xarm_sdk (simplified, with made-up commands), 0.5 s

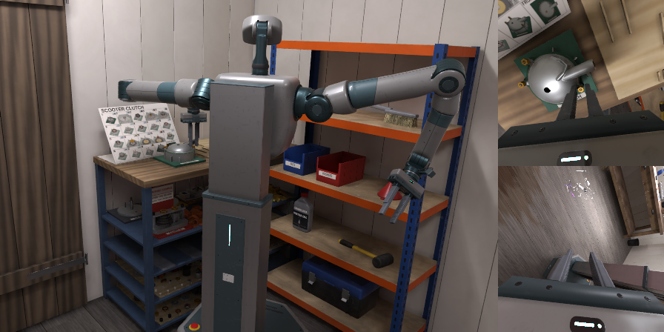R 16 -530 899, -64 30 -71, -31 74 60, 42. L 419 494 952, 1 0 -100, 75 -66 1, 21. Base. Camera -1478 -582 1470, 89 36 -28, 38 -92 4
right.set_servo_cartesian([16.3, -529.6, 898.6, 139.6, -22.3, -139.4])
right.set_gripper_position(279)
left.set_servo_cartesian([418.5, 493.7, 952.4, 179.7, -0.1, 49.0])
left.set_gripper_position(138)
base.move(0.0, 0.0, 0.0)

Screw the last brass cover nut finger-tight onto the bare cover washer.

right.set_servo_cartesian([16.2, -529.5, 898.6, 139.6, -22.3, -139.4])
right.set_gripper_position(283)
left.set_servo_cartesian([417.4, 493.4, 950.8, 179.8, -0.4, 112.1])
left.set_gripper_position(140)
base.move(0.1, 0.2, 0.0)
